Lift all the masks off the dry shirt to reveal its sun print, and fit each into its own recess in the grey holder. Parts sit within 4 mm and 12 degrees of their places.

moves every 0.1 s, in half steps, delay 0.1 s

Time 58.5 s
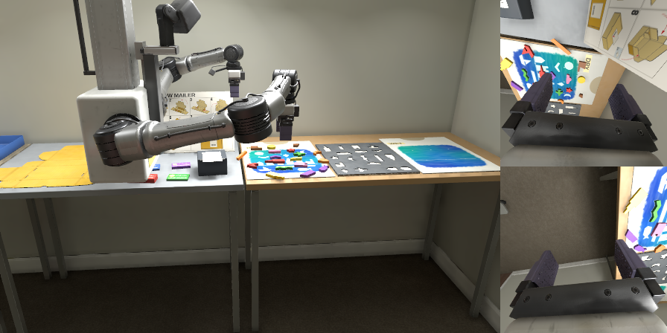C522 R527599566500600500495500600094e499565490 L480588693500600500495500600094e403562710

hold
R500496500 L500496500
R500486500e500486500 L500488500e500488500
R500474500e500472500 L500474500e500474500
R500462500e500462500 L500462500e500462500
R500452500e500458500 L500452500e499452498
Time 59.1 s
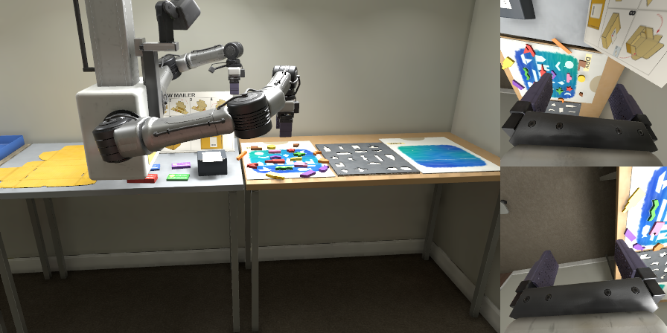C522 R527594566500600500495500600094e499560490 L480583693500600500495500600094e403557710

R500448500e499452503 L500448500e501448497
R501452502e499454503 L500452500e502454499
R500458500e500458500 L500458500e500458500
R500458500e500460500 L500458500e500458500
R500462500e500460500 L500460500e500460500
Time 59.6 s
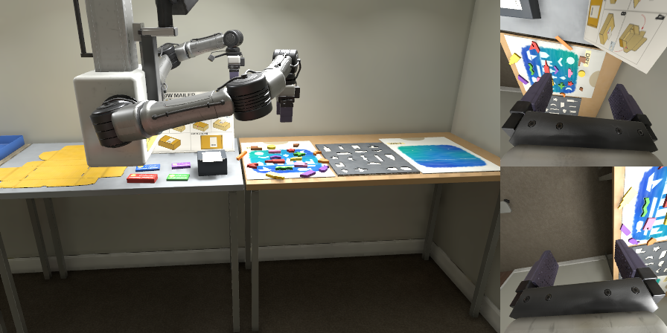C522 R527581566500600500495500600094e499548490 L480570693500600500495500600094e402545709

R500462500e500460500 L500460500e500460500
R500462500e500460500 L500462500e500462500
R500462500e500462500 L500464500e500462500
R500462500e500464500 L500464500e500462500
R500462500e500462500 L500462500e500462500
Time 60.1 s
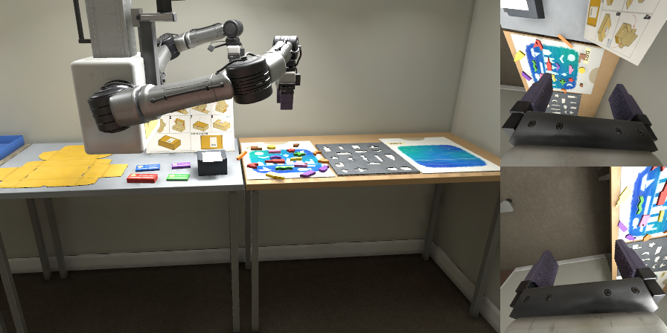C522 R527571566500600500495500600094e499538490 L480560693500600500495500600094e402535709

R500462500e500462500 L500462500e501464502
R500460500e500460500 L500460500e501462502
R500458500e500458500 L500458500e500456500
R500462500e500460500 L500462500e500460500
R500472500e502466499 L500472500e501470502
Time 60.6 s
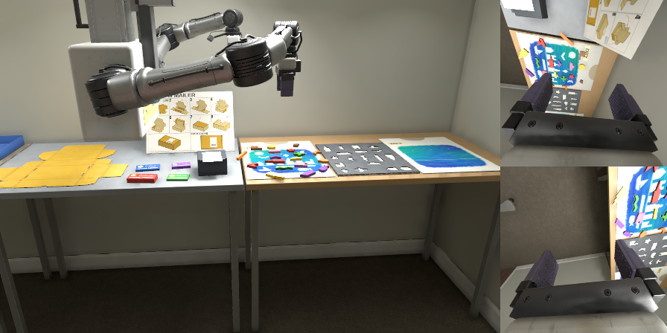C522 R527560566500600500495500600094e499527490 L480550693500600500495500600094e402524709

R500486500e502480499 L500484500
hold
L500500500
hold
R500496500
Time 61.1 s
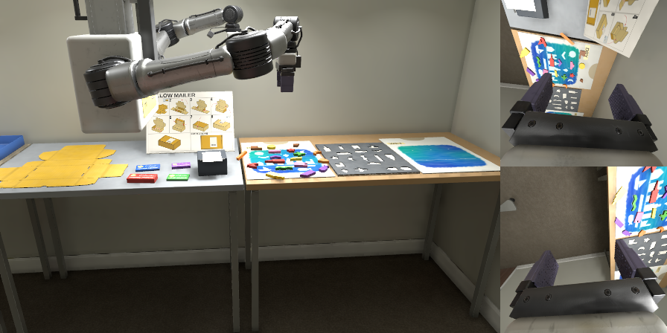C522 R527559566500600500495500600094e499525490 L480548693500600500495500600094e403522710

hold
B500500499
B500500495
B501500491
B501500486
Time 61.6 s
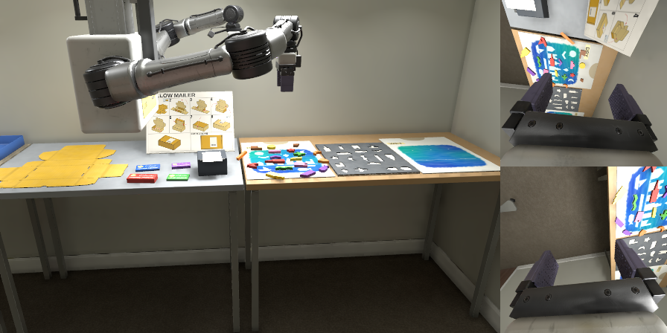C522 R527559564500600500496500600094e499525489 L481548692500600500496500600094e405522710

B502500481
B502500476
B502500471
B502500466
B503501462
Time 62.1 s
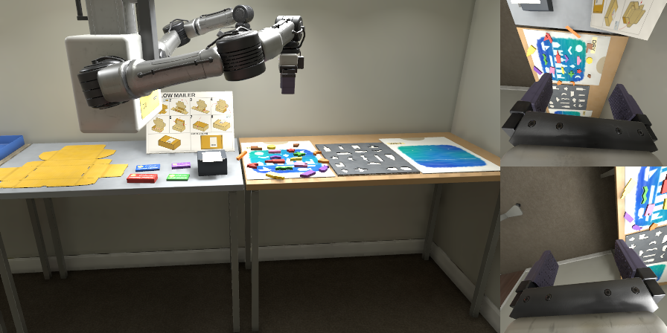C522 R528559552500600500505500600094e493525479 L494548683500600500505500600094e419522708

B504501458
B505501454
B506501450
B506501446
B507502441
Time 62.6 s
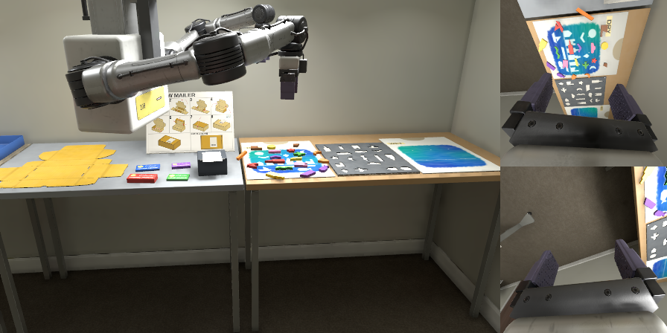C522 R527559530500600500522500597094e480525464 L517548665500600500522500597094e447522702

B508503438
B509503435
B509503431
B510505428
B510506425
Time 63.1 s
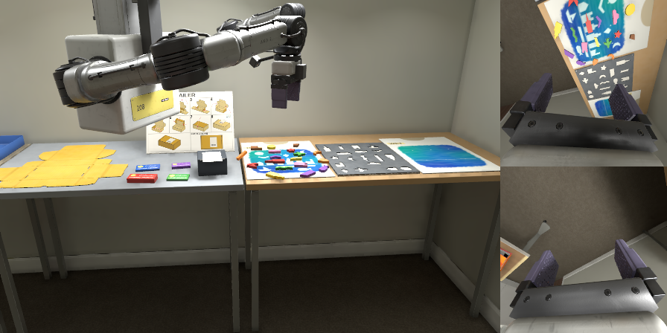C522 R521559500500600500545500589094e460525448 L543548633500600500545500589094e485522687

B511507423
B512508420
B512509418
B512510416
B512512414
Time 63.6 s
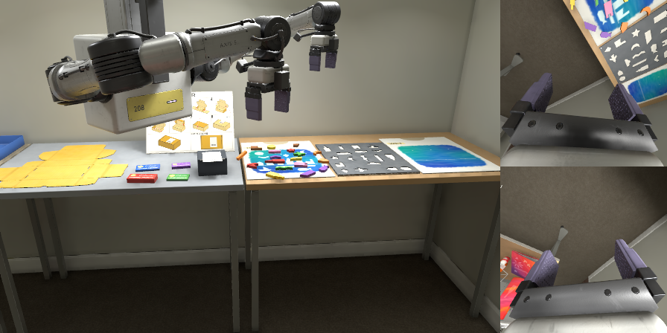C522 R506559469500600500569500572094e432525437 L566548590500600500569500572094e526522658

B511513413
B511514412
B510515411
B509516410
B509517409
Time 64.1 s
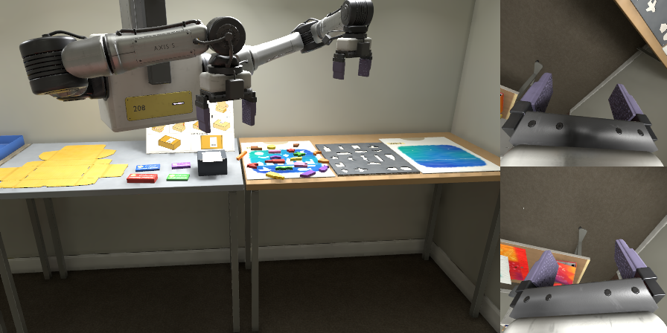C522 R482559445500600500589500546094e401525438 L577548541500600500588500547094e560522618

B508518409
B506519409
B505518410
B504518411
B502518411
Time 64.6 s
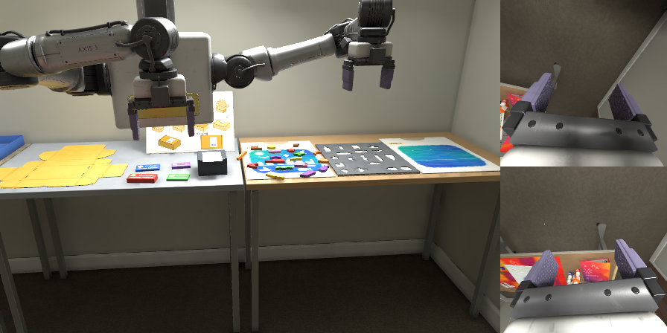C522 R451559432500600500599500515094e372525452 L572548492500600500599500515094e581522570

B501518412
B501517413
B499516416
B498515417
B497515419
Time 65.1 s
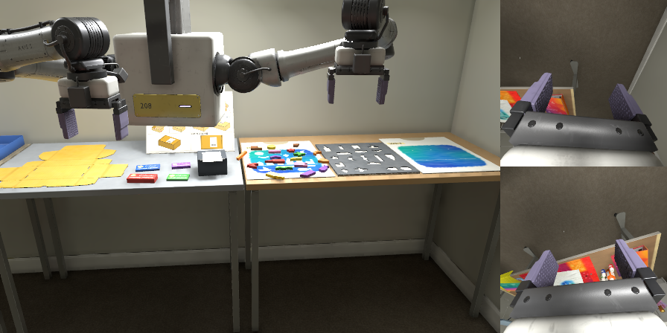C522 R418559433500600500599500484094e350525476 L552548452500600500599500484094e585522524

B497514421
B496512424
B496510427
B496509431
B496509433
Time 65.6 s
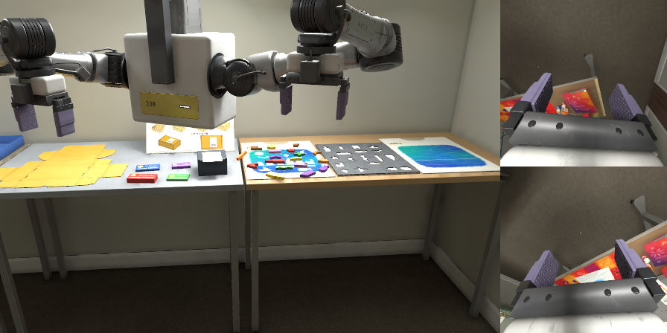C522 R392559443500600500592500460094e338525498 L527548428500600500592500460094e578522493

B496508437
B496507440
B496505444
B496504448
B496504452
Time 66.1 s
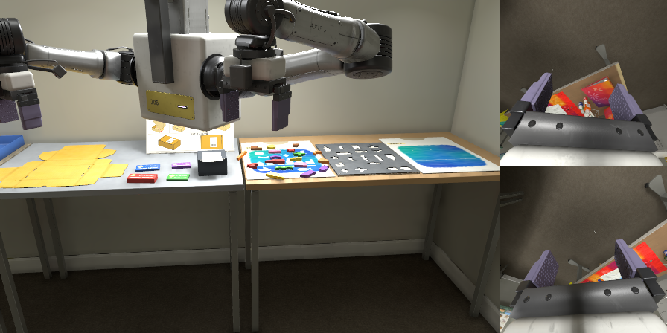C522 R370559459500600500580500439094e329525529 L497548413500600500580500440094e560522461

B497504456
B498503461
B498502465
B498502469
B498501474
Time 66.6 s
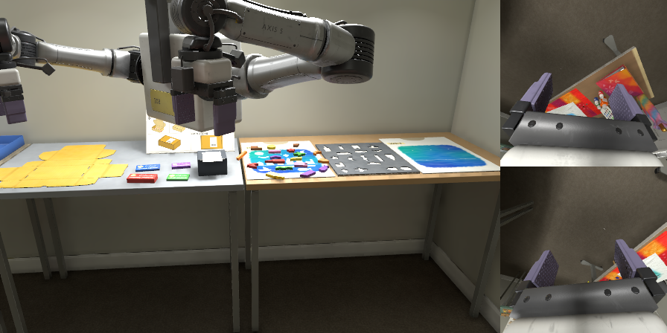C522 R358559471500600500570500429094e328525546 L477548408500600500570500429094e546522447

B498501479
B499501484
B500501489
B500500494
B500500497
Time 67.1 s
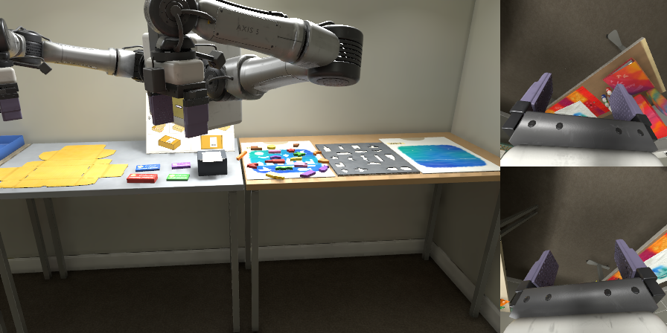C522 R354559476500600500566500425094e328525553 L469548407500600500567500425094e540522442

B500500496
B499500492
B499500487
B499501482
B499501478
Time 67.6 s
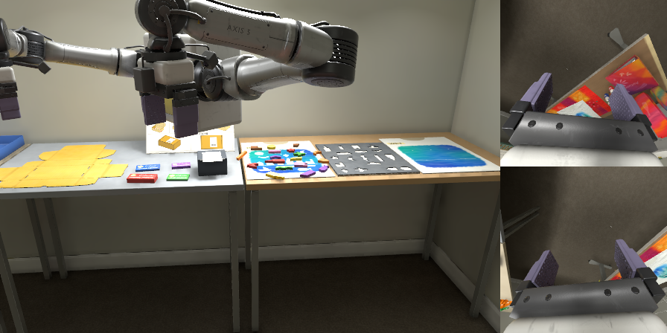C522 R351559480500600500564500423094e328525556 L465548407500600500564500424094e538522440

B498501473
B498502468
B497502464
B497502459
B496502455
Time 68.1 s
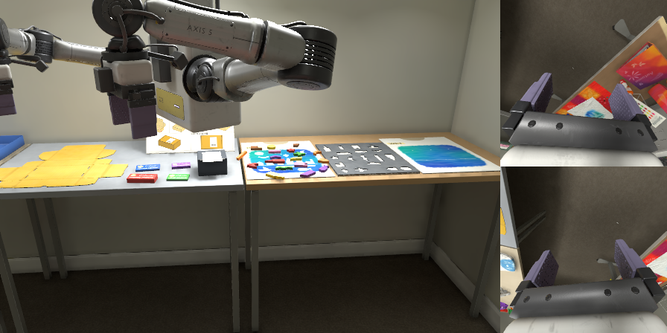C522 R343559493500600500554500416094e329525573 L447548406500600500554500416094e522522430

B495502451
B495503447
B494503443
B493503439
B492503435
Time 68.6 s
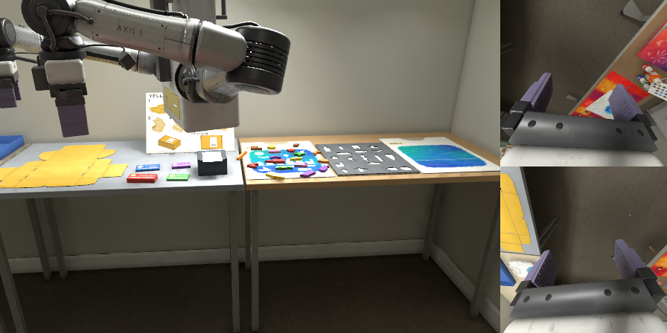C522 R334559516500600500536500407094e336525597 L419548411500600500537500407094e498522420

B491503432
B489502429
B488502427
B488502424
B487501421
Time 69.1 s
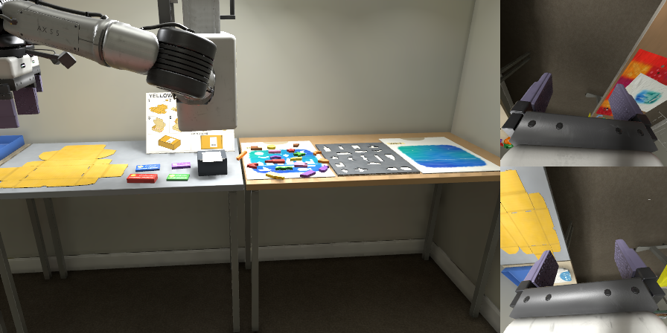C522 R332559550500600500511500401094e355525628 L387548427500600500511500401094e465522415

B485500418
B484500416
B484499415
B483497413
B483496412
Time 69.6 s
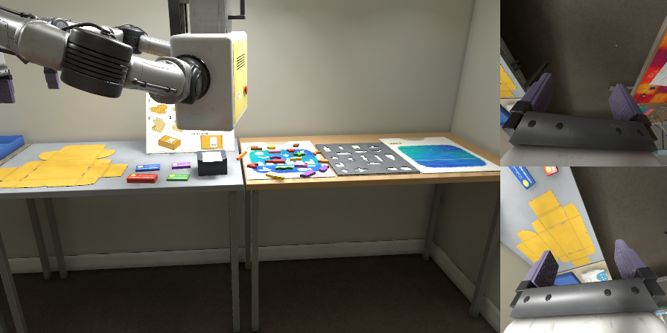C522 R340559587500600500484500401094e379525653 L359548453500600500484500401094e435522419

B482495411
B482494410
B482492409
B483491409
B484490410
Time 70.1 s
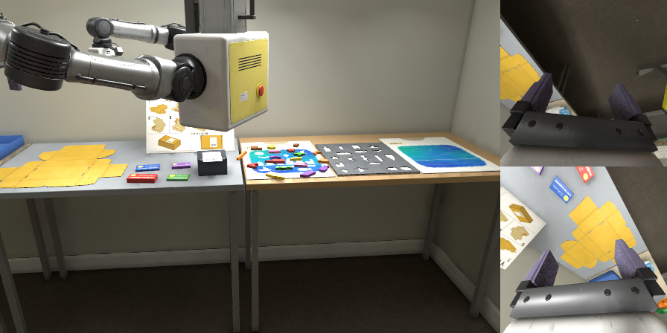C522 R364559629500600500453500412094e422525678 L339548496500600500453500412094e399522439

B484489410
B485488410
B486488410
B487487412
B489487414
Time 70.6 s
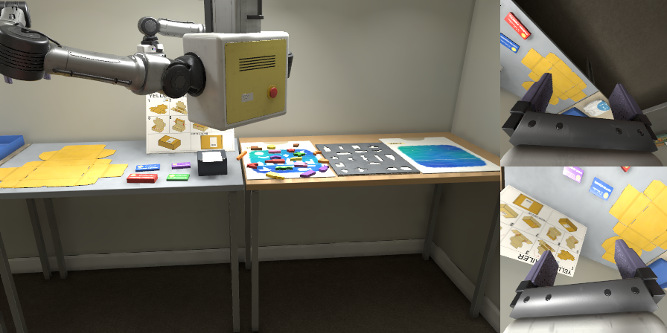C522 R404559667500600500425500434094e481525692 L334548551500600500425500434094e368522480

B490486415
B492487416
B493487419
B494487421
B495487423
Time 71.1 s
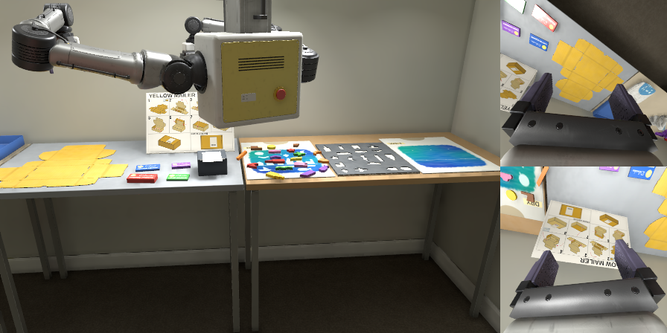C522 R446559689500600500409500460094e527525690 L344548600500600500409500460094e356522522

B496489426
B496490429
B498490432
B499490435
B499492439
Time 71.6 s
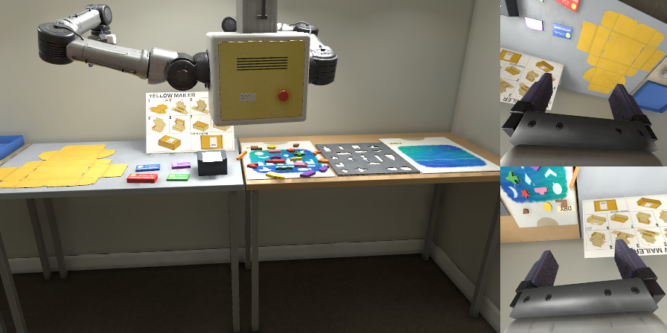C522 R484559699500600500401500484094e563525680 L363548639500600500401500484094e355522560

B499493443
B500494447
B500494450
B500495454
B500496459
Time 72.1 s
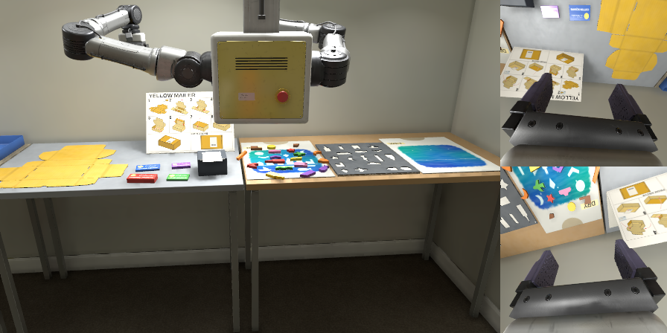C522 R513559701500600500400500503094e586525667 L383548665500600500400500503094e359522589

B501497463
B501497468
B500497472
B500498477
B500499482
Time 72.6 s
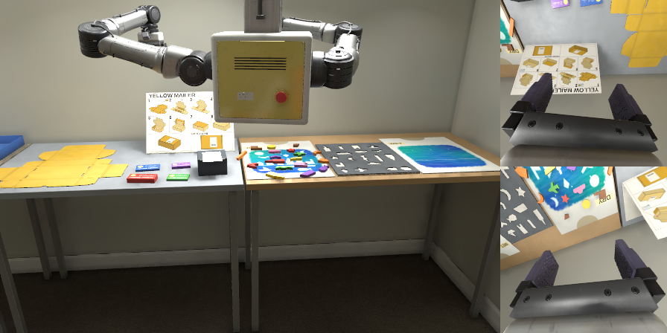C522 R529559699500600500401500515094e598525657 L396548678500600500401500515094e364522606

B500499487
B500499492
B500500496
hold
hold
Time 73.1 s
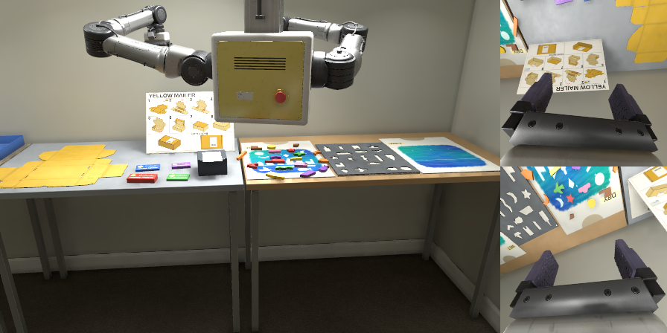C522 R533559699500600500402500517094e601525655 L399548681500600500402500517094e365522610

hold
hold
hold
hold
R502520496500490500500
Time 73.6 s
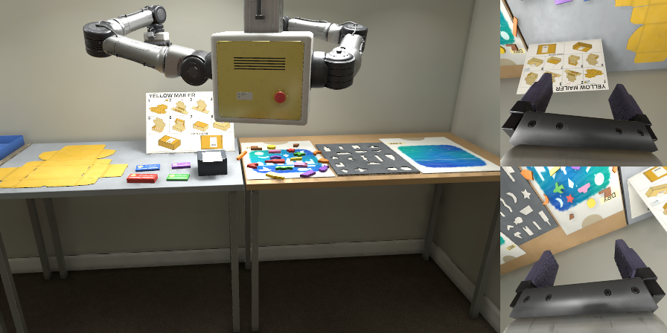C522 R533559699500600500402500517094e601525655 L399548681500600500401500517094e365522610

R508542493500480500460
R510568489500470500460
R513584487500462500460
R516598484500458500500
R517602482500460500460e525552494
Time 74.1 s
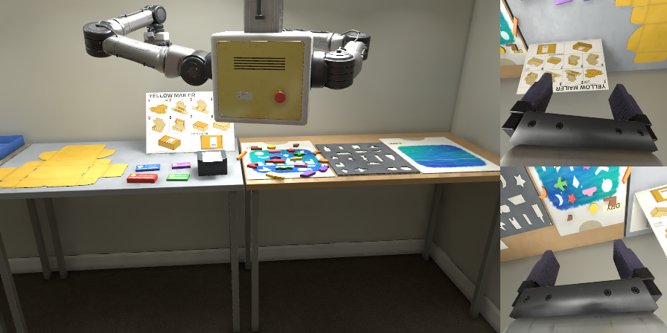C522 R536576696500600500401500489081e606536655 L399548681500600500401500517094e365522610

R516604484500460500467
R517604485500460500500
R517604485500460500500
R516604484500460500500
R517604482500460500500e514550489
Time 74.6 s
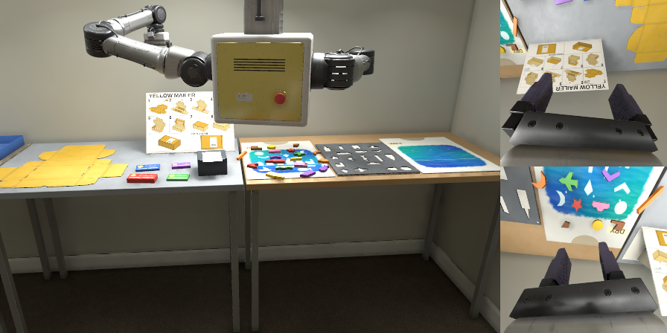C522 R539601692500600500409500458048e610548653 L399548681500600500401500517094e365522610

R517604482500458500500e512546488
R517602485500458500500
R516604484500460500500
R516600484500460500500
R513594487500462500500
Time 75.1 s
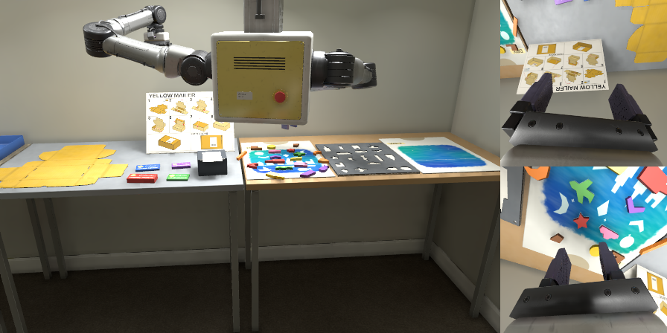C522 R544631687500600500434500425048e613564649 L399548681500600500401500517094e365522610

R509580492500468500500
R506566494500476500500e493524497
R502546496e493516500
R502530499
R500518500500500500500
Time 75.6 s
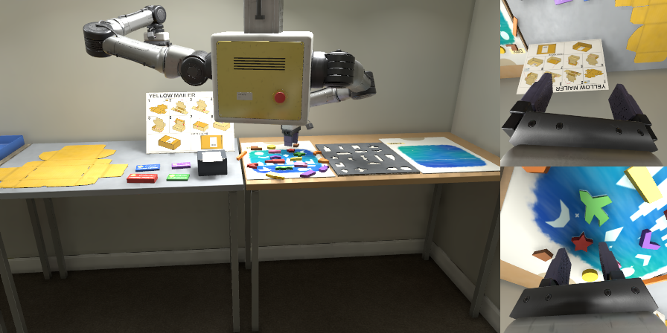C522 R545646686500600500448500415048e612570648 L399548681500600500401500517094e365522610

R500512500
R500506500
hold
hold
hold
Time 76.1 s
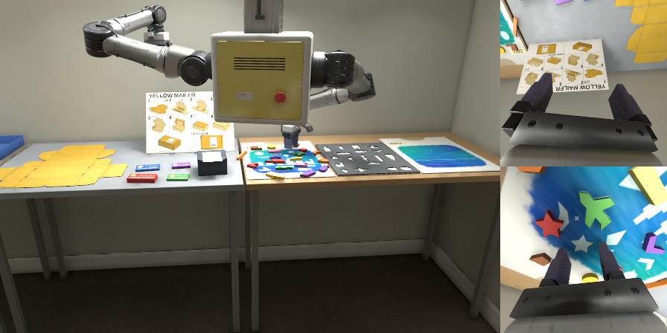C522 R546648686500600500448500414048e611572648 L399548681500600500401500517094e365522610

hold
hold
hold
R518488503
R538476505
R565474510500498500500
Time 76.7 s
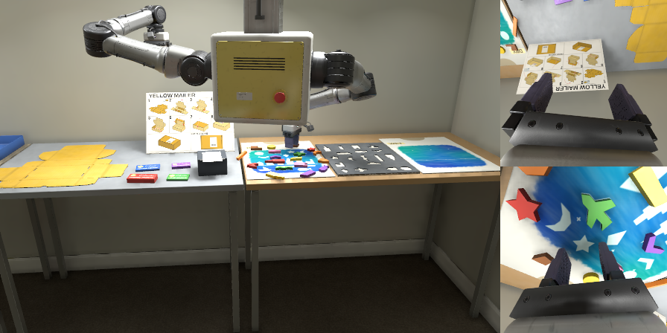C522 R549646686500600500448500415048e615570647 L399548681500600500401500517094e365522610

R579484511
R582498512500498500500
R575512508
R556522508
R538528505e513504487
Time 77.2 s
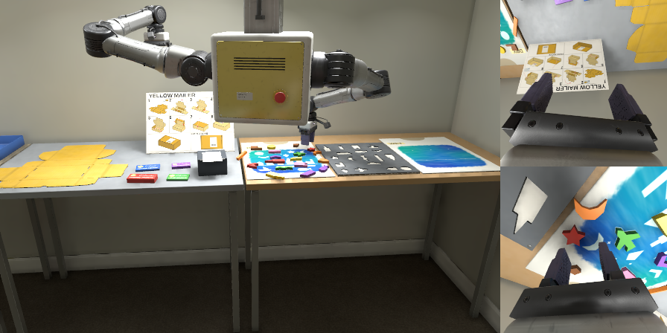C522 R567645689500600500449500414048e624568641 L399548681500600500401500517094e365522610

R518522503
R504512500
hold
hold
hold
R500512500500498500500
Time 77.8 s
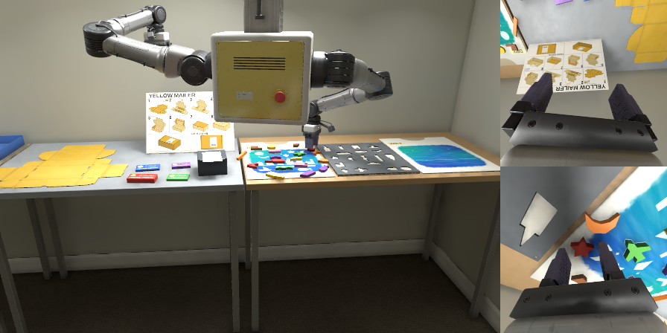C522 R570649689500600500449500414048e626569639 L399548681500600500401500517094e365522610

R500522500
R500522500
R500514500
hold
hold
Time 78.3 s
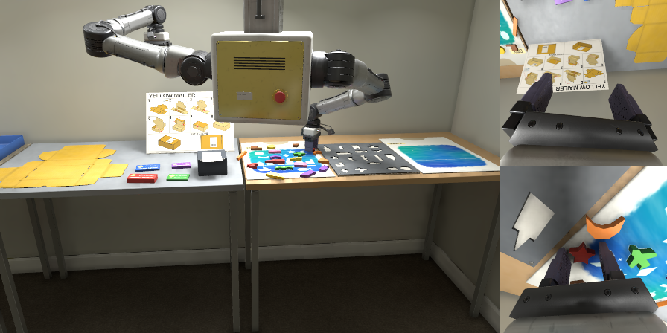C522 R570653689500600500450500413048e625572639 L399548681500600500401500517094e365522610

R500500500500500500485
hold
hold
hold
hold
hold
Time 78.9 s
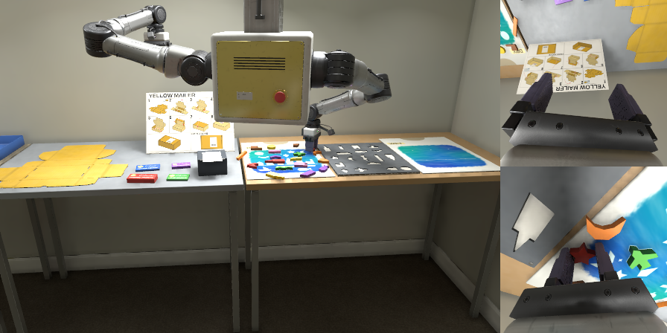C522 R570653689500600500450500413037e625572639 L399548681500600500401500517094e365522610

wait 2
R500484500500500500504
R502468499
R512460488
R524462474
R540468455
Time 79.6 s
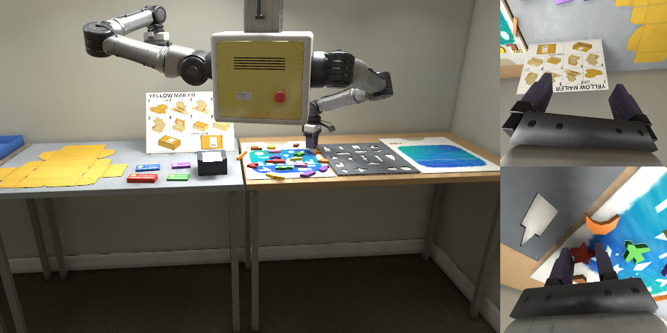C522 R572647688500600500450500413037e629568637 L399548681500600500401500517094e365522610

R554476442500502500500e557474454
R560486433
R562496432
R559504434498502501500
R551510441
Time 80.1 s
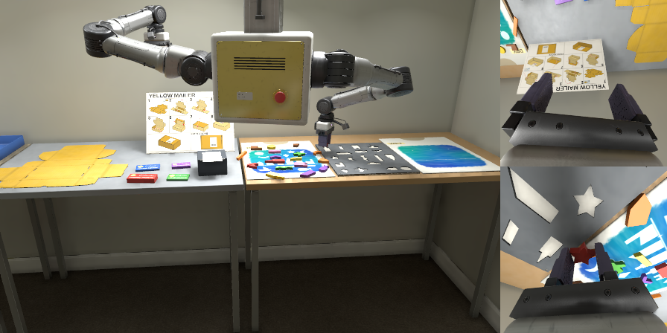C522 R586643672500600500449500414037e644563622 L399548681500600500401500517094e365522610

R538516458
R524520474
R512522488
R502524496
R500520500
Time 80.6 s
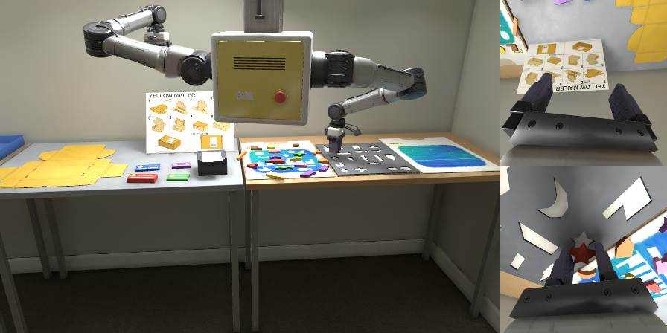C522 R593647664499600500449500414037e648564615 L399548681500600500401500517094e365522610

R500514500
hold
R500502500
hold
hold
hold
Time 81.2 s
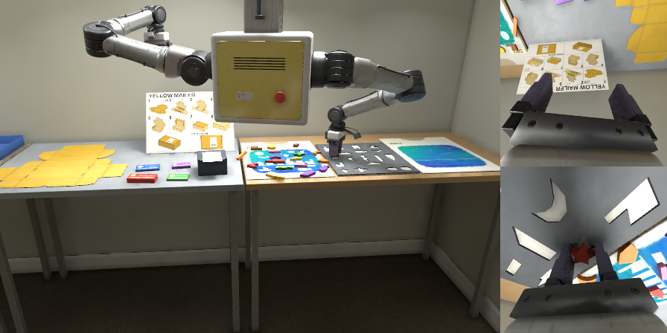C522 R593650664499600500449500414037e648566616 L399548681500600500401500517094e365522610

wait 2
R500506500
R500512500500502500500
R500514500
R500512500
R500510500
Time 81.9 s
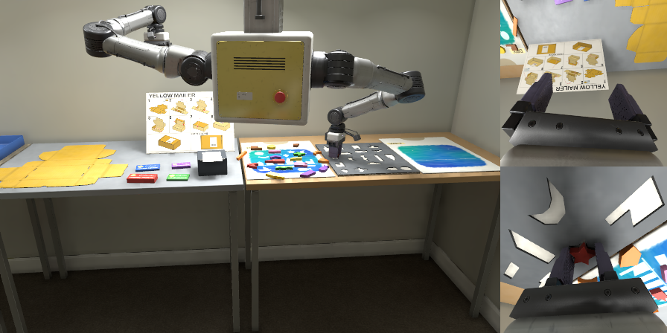C522 R593652664500600500448500415037e647567616 L399548681500600500401500517094e365522610

R500508500
hold
hold
R500502500500500500510
R500502500500500500507
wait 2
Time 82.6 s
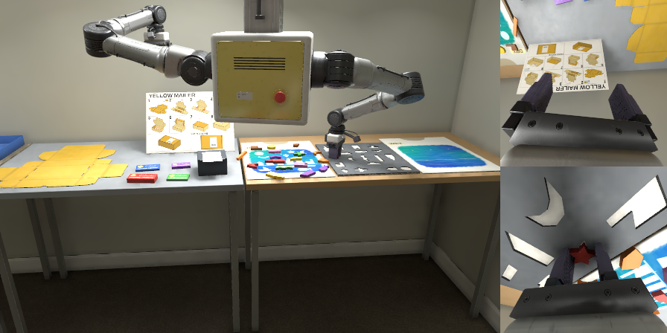C522 R593653664500600500448500415037e647568616 L399548681500600500401500517094e365522610

R500500500
hold
hold
hold
hold
R500484500e504486500
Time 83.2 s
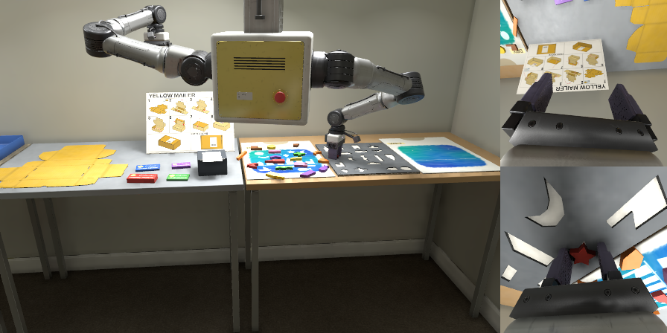C522 R593654664499600500448500415044e647568616 L399548681500600500401500517094e365522610

R498468501e504480502
R488458514500492500500
R474462530500484500491
R456468547500478500500
R443476560500474500500
